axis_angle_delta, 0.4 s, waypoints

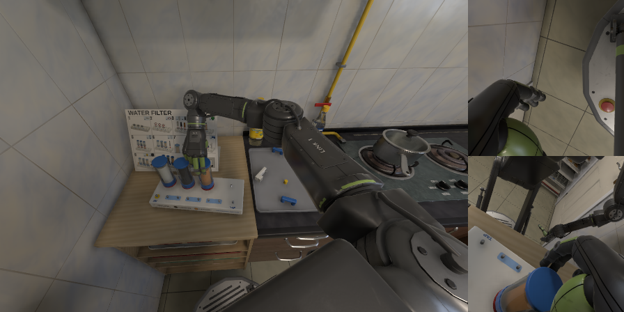R 500 -96 1003, 0 -1 -100, -89 46 -1, 57, tips 15 10 124, 24 83 126, 7 82 125, -10 40 66, -21 39 59. L 28 257 487, -76 -24 -61, -39 -59 71, 96, tips 15 12 123, 21 -106 124, 4 -106 125, -13 -107 122, -28 -104 102. Base. Head -25 45. Camera 97 -34 1440, 64 -30 -71, -42 -91 0

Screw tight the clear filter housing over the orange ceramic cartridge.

right position: 0.1 -0.2 -0.1; rotation: -0.02 -0.02 -1.00 15.5; gripper: 5.1; thumb: 0.0 0.1 0.0; index: 0.0 -0.8 0.0; middle: -0.1 -0.2 0.0; ring: 0.0 0.0 0.0; little: 0.0 0.0 0.0
left position: 0.0 0.0 0.0; rotation: 0.87 -0.49 -0.01 0.1
base: 0.0 0.0 0.0
head: 0.1 0.0
